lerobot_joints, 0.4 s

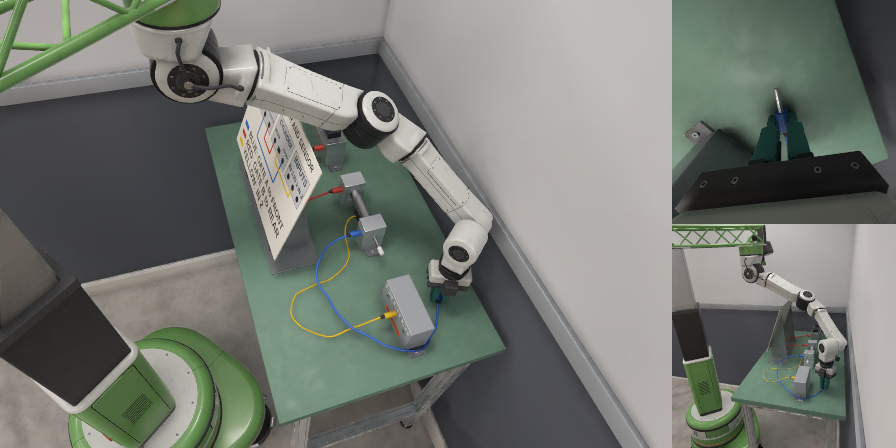R joints 40 67 110 45 -91 -58 63, 523 -539 13, -6 -3 -100, 49 -87 0, 14. Torso joints 604. Base. Camera -103 -563 1051, 51 28 -81, 57 -82 8
{"j1.pos": 40.5, "j2.pos": 67.3, "j3.pos": 110.5, "j4.pos": 44.6, "j5.pos": -91.3, "j6.pos": -58.2, "j7.pos": 62.7, "grip.pos": 15, "t1.pos": 603.9, "forward.pos": 0.0, "left.pos": 0.0, "turn_left.pos": 0.0}

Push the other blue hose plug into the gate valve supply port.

{"j1.pos": 38.0, "j2.pos": 72.4, "j3.pos": 112.2, "j4.pos": 52.1, "j5.pos": -92.6, "j6.pos": -59.9, "j7.pos": 58.5, "grip.pos": 0, "t1.pos": 603.9, "forward.pos": 0.0, "left.pos": 0.0, "turn_left.pos": 0.0}
